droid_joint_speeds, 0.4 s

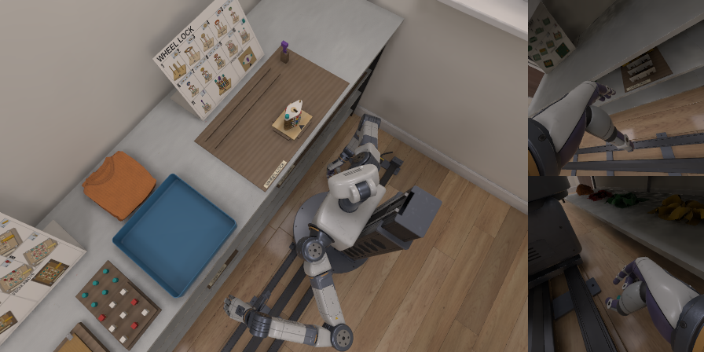R joints 35 62 -125 72 25 48 58, 169 -328 69, -42 53 -73, 79 62 0, 18, tips 15 24 124, 16 69 125, 6 44 74, -10 40 66, -21 39 60. L joints 106 147 -82 126 94 -75 -9, 179 568 523, 0 0 -100, -97 -23 0, 96, tips 15 12 123, 21 -106 124, 4 -106 125, -13 -107 122, -28 -104 102. Torso joints 174. Base. Camera 126 401 1880, 22 -25 -94, -81 -59 -3

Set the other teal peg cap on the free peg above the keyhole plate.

[0.01, -0.01, -0.02, 0.00, 0.01, 0.00, -0.01, 0.82, 0.000, 0.000, 0.000, 0.000, 0.000, 0.000, 0.000, 0.000, 0.000, 0.000, 0.000, 0.000, 0.000, 0.000, 0.000, -0.01, 0.00, 0.00, 0.00, 0.00, 0.01, 0.00, 0.00, 0.000, 0.000, 0.000, 0.000, 0.000, 0.000, 0.000, 0.000, 0.000, 0.000, 0.000, 0.000, 0.000, 0.000, 0.000, -0.006, 0.000, 0.000, 0.000]
